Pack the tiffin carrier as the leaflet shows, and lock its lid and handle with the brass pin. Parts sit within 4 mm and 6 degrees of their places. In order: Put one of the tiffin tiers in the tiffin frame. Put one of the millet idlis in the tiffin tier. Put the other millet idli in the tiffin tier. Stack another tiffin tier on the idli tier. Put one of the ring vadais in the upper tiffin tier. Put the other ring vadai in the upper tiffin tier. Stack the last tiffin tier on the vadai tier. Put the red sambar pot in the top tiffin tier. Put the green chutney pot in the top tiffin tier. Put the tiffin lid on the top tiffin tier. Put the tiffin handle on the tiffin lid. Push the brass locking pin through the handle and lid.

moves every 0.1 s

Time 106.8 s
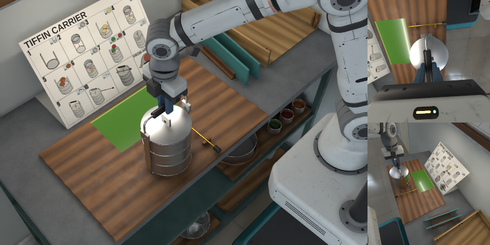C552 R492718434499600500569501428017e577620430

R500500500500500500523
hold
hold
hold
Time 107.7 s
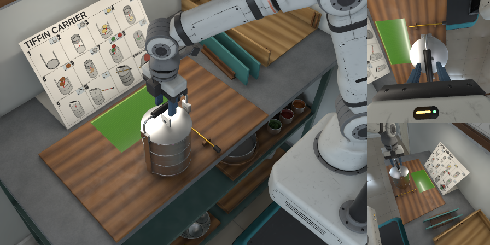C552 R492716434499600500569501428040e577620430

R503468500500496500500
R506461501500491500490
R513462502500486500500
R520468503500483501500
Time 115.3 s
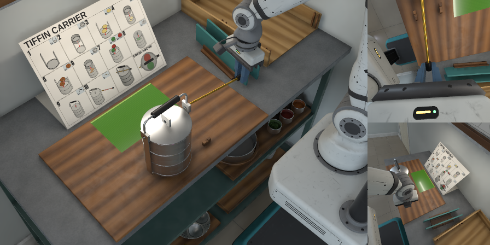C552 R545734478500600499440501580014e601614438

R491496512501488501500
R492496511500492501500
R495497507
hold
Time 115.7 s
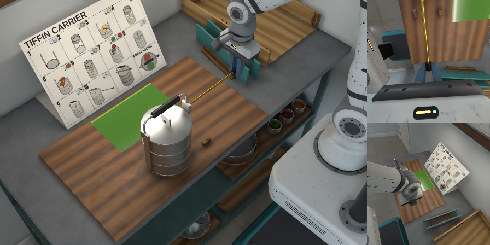C552 R542733482499600499431500572014e599615440

hold
hold
hold
R497500497
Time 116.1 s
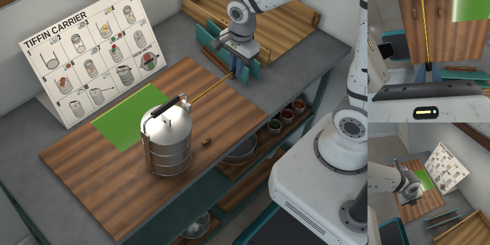C552 R541733482499600499431500572014e599615440

R495500494
R493500493
R493500493
R493500494
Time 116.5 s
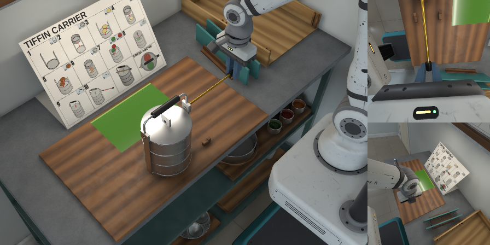C552 R539733479499600500431500572014e598615439

R493499493
R493499493
R494499494
R496500496
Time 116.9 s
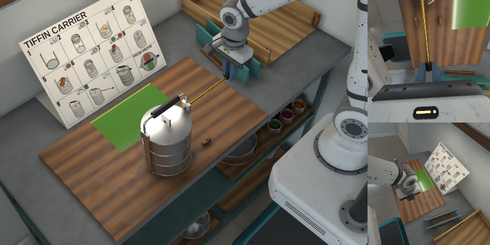C552 R536733477499600500431500572014e597615439

hold
hold
hold
R494500494
R488500488
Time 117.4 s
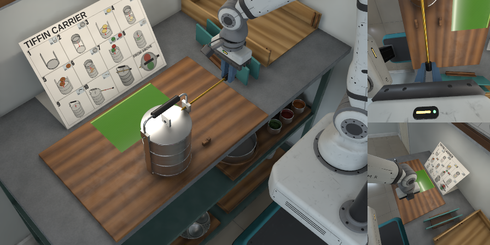C552 R535733475499600499431500572014e597615439

R483500484
R482499483
R481499482
R481499482
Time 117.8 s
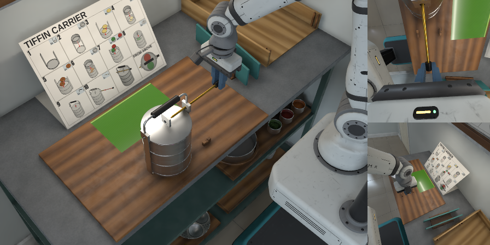C552 R527733468499600500431500572014e594616438

R481500482
R482500482
R482500482
R482500482
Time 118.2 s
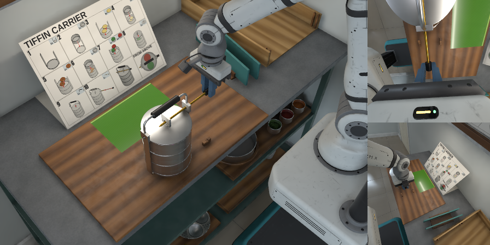C552 R521733462499600500431500572014e590617437

R481500482
R481499483
R483499483
R484499485
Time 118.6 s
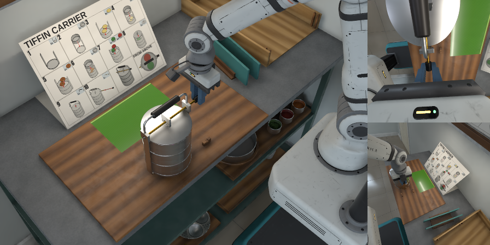C552 R513733454499600499431500572014e585618436

R488500488
R491500492
R494500494
R494500494
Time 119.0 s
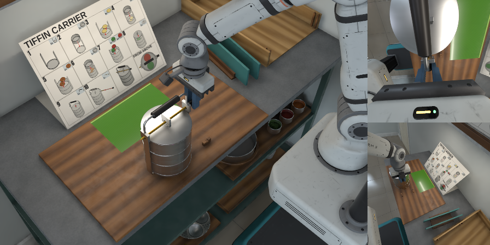C552 R509733450499600499431500572014e582619435

hold
hold
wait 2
R500499500
hold
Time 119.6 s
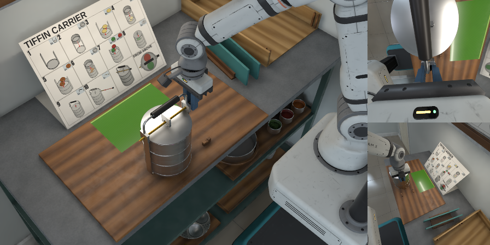C552 R509733450499600499431500572014e582619435

R500498500
R500499500
hold
hold
R500500500500500500518
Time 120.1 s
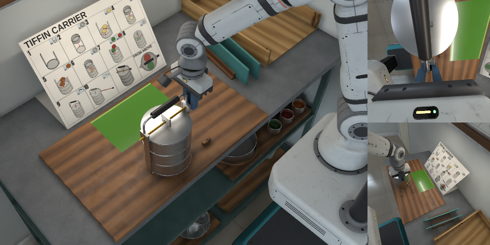C552 R509733450499600499431500572014e582619435

hold
hold
hold
hold
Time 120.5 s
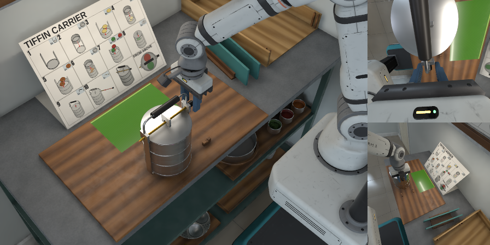C552 R509733450499600499431500572032e582619435

hold
R501498500
R504491503
R507482507
R514474513
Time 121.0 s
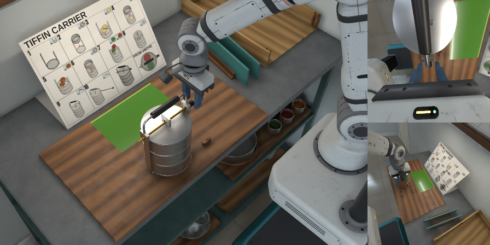C552 R510729451499600499431500572032e585618435

R519470518
R523470521
R522472521
R517479517
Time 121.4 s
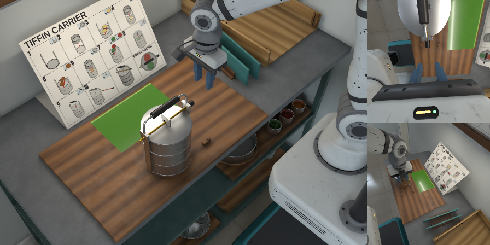C552 R518718459499600499431500572032e596615434

R512486512
R506493506
hold
hold
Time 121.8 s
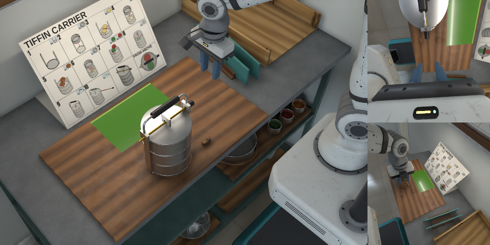C552 R521714462499600499431500572032e600614434

hold
hold
hold
hold
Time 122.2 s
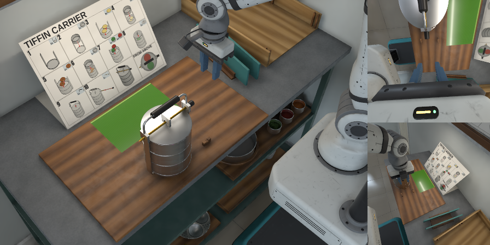C552 R521714462499600499431500572032e600614434

hold
hold
hold
hold
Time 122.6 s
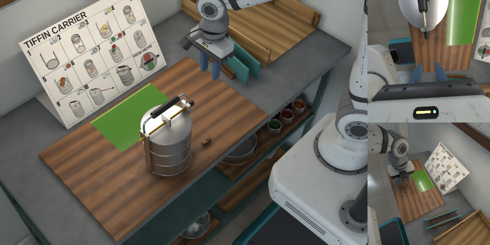C552 R521714462499600499431500572032e600614434

done
